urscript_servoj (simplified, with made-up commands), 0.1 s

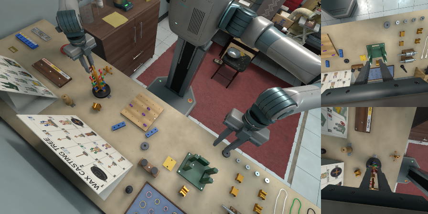R joints 82 46 -76 102 -93 98 145, 624 -263 1028, 0 3 -100, -100 0 0, 21. L joints 108 70 -96 108 -91 86 -143, 606 454 1120, 26 0 -97, 0 100 0, 35. Torso joints 758. Base. Camera 906 287 1696, -44 -18 -88, -58 81 12
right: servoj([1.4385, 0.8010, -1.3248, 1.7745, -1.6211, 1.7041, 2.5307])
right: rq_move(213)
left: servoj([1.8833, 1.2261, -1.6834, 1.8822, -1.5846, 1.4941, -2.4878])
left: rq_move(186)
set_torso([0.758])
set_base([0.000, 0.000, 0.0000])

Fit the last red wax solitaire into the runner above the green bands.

right: servoj([1.4275, 0.8062, -1.3251, 1.7828, -1.6335, 1.6873, 2.5315])
right: rq_move(255)
set_base([0.000, 0.000, -0.0001])
